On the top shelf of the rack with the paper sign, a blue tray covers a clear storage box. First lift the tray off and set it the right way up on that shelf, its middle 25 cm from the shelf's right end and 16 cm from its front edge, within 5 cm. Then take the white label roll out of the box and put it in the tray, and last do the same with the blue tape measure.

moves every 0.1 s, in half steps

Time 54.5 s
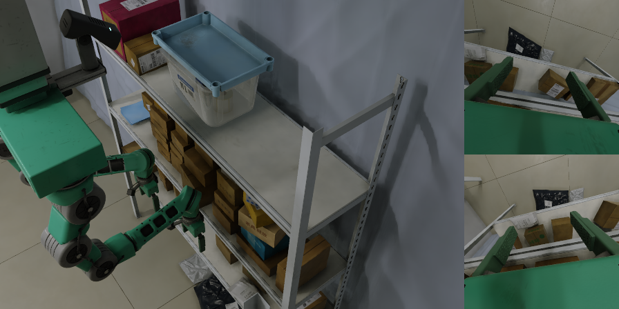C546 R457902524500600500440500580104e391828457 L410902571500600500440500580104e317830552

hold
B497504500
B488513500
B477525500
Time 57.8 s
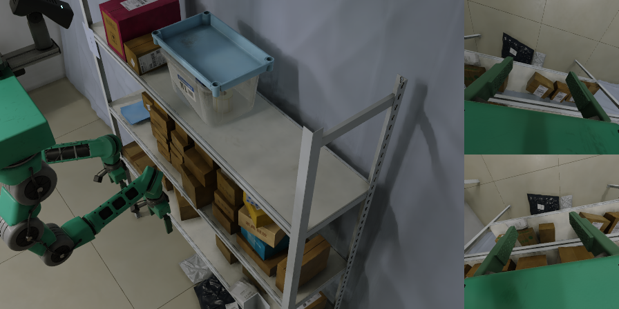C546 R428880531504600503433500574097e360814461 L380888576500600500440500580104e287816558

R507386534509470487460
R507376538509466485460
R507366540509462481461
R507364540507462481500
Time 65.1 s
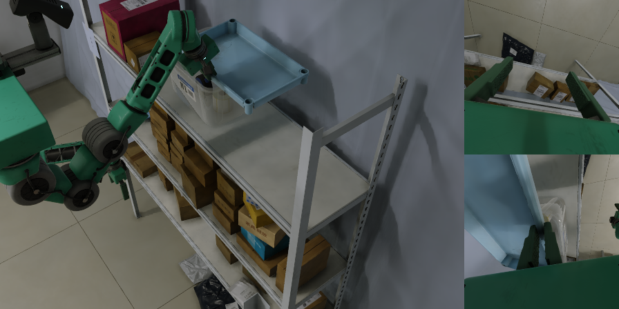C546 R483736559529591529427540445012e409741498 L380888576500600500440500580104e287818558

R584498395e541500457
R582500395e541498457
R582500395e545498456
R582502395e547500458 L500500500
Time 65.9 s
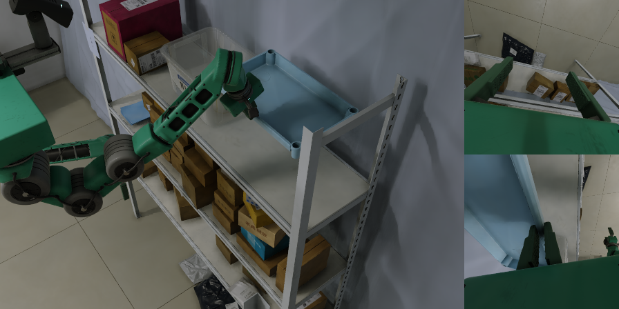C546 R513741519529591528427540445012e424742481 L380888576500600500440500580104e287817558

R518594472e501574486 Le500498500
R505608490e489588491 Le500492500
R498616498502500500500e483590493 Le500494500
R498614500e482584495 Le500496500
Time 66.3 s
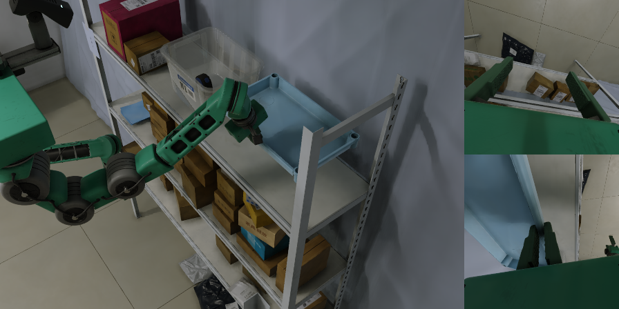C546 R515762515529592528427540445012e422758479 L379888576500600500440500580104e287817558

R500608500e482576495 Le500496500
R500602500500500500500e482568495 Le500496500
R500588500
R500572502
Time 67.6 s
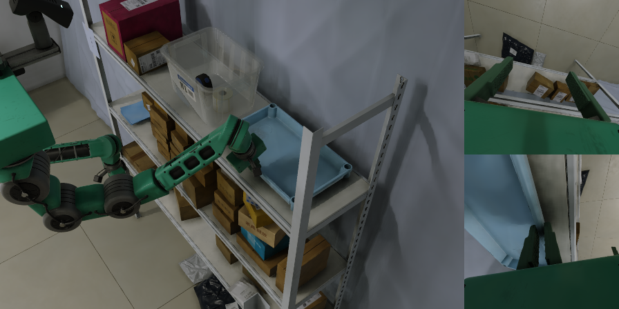C546 R515791515528592527426538445012e417776478 L380888576500600500440500580104e287816558

hold
hold
R500502500
hold
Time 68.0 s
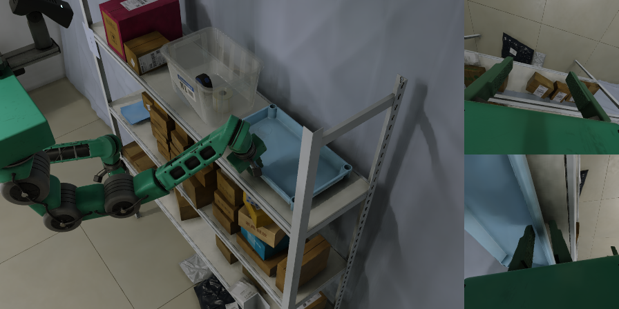C546 R515792515527592527426538445032e417777478 L380888576500600500440500580104e287816558

hold
hold
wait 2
R500492500500500500540
R498480498500500498540
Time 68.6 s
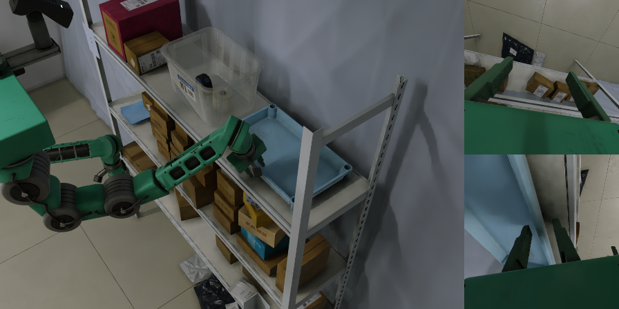C546 R515792515527592527426538445040e417777478 L379888576500600500440500580104e287816558

R496460498502500498540
R494444498502498496540
R493426511500496494540
R488416527498492494540
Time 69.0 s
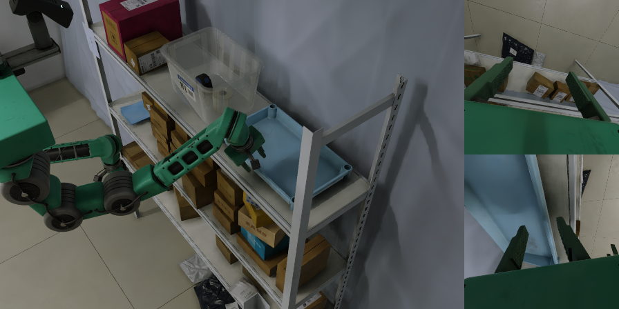C546 R514781515529591528428540444058e417772478 L380888576500600500440500580104e287816558

R484410549493488493540
R481406568489486491535
R479404584487482489500
R477404590487480491500
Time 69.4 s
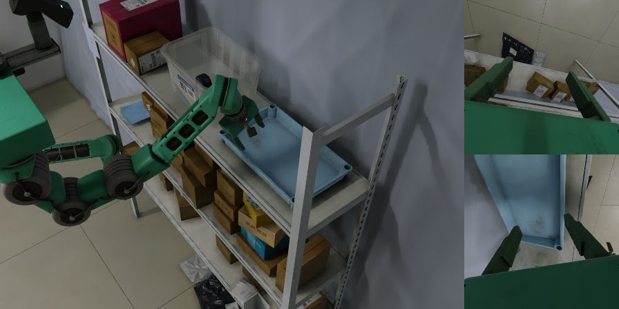C546 R511763528532591525436541435084e420761485 L380888576500600500440500580104e287816558

R477404592487480491500
R477408594485480491500
R474418598485480491500
R470428607483480491500
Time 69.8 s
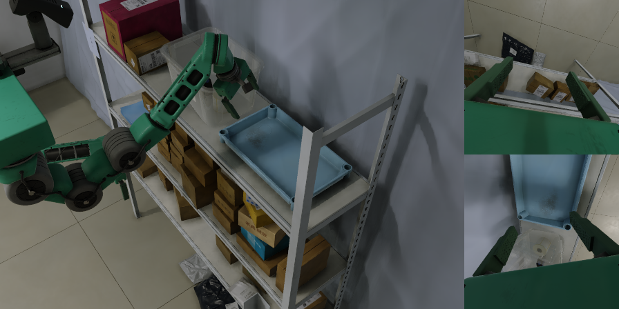C546 R506744547534592521448537423102e421745497 L380888576500600500440500580104e287816558

R467448613483482493500
R463464619482482497500 Le500508500
R457480620482482497500
R451492616482482497500e479452570 Le500502500
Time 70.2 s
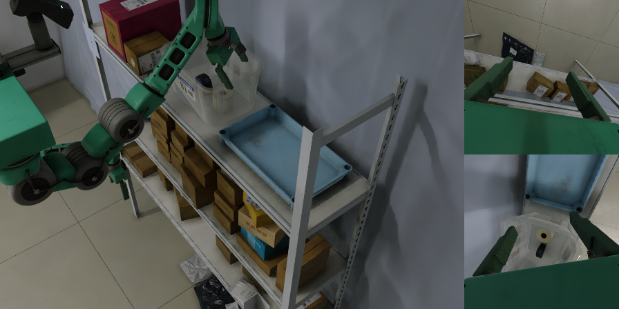C546 R499736570534593513460527413102e419731511 L380888576500600500440500580104e287817558

R446514607484482497500e475474562 Le502496500
R449532592484484497500
R457556570484488497500
R468574549486492499500
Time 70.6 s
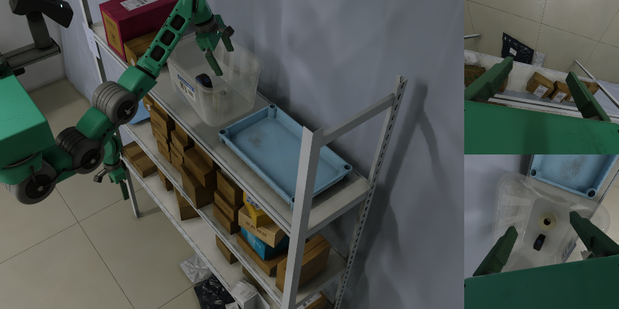C546 R489741589534594505470516406102e413727522 L380888576500600500440500580104e287817558

R484596525486498501500
R497606510488500503500
R502600504488502503500
R502588502490502503500
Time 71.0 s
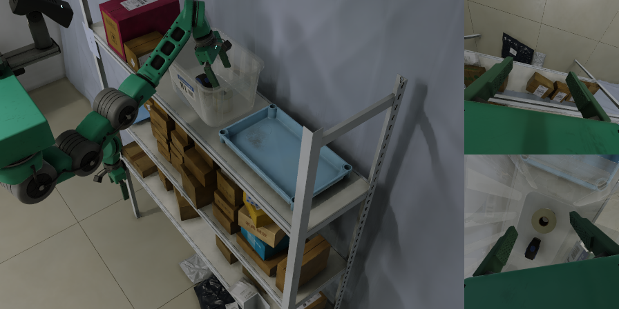C546 R488759592533594498471508405102e412736525 L380888576500600500440500580104e287817558

R502562502492500503500
R502542500496500502500
R502518500
R500506500
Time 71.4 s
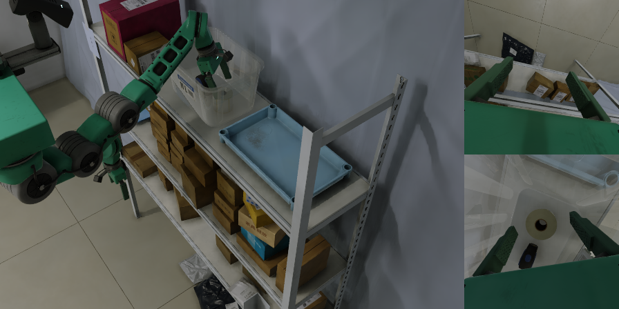C546 R488771592531595493470503405102e412739526 L380888576500600500440500580104e287817558

hold
hold
hold
R500506502498496500500
R500516504498492502500
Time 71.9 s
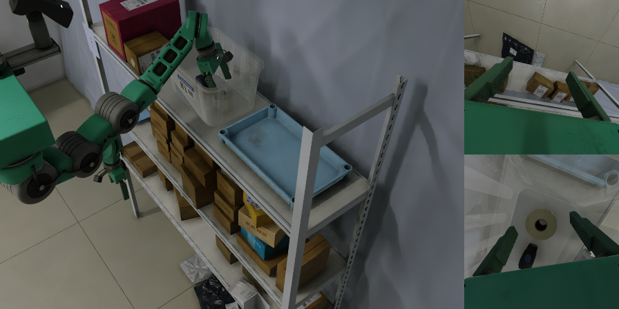C546 R488771593531595493471503404102e412740526 L380888576500600500440500580104e287817558

R498530506498490504500
R500540506498488506500
R500548506498490506500
R500550504500492504500
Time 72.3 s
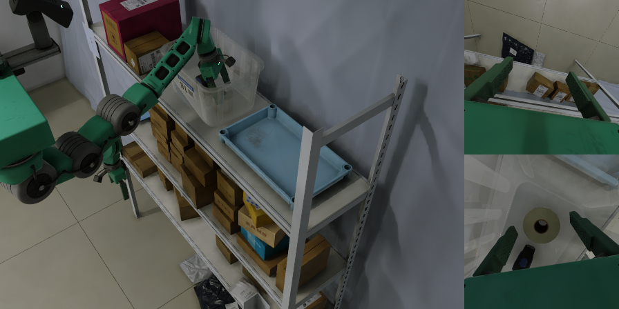C546 R488778594528596495478501403102e413742526 L380888576500600500440500580104e287817558

R498550504
R498542502500498502500
R500530502500498502500
R500520500
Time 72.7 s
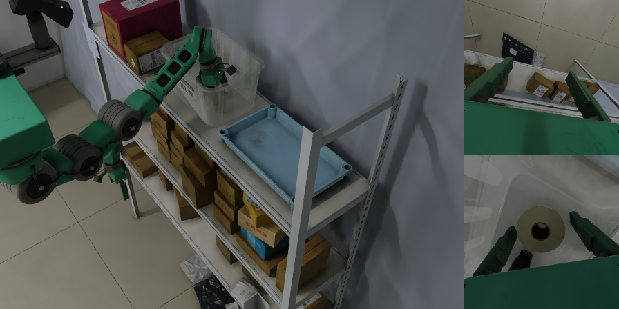C546 R488786594527596495480501402102e413747526 L379888576500600500440500580104e287817558

R500510500
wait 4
R500500500500500500460
R500500500500500500460
R500500500500500500460
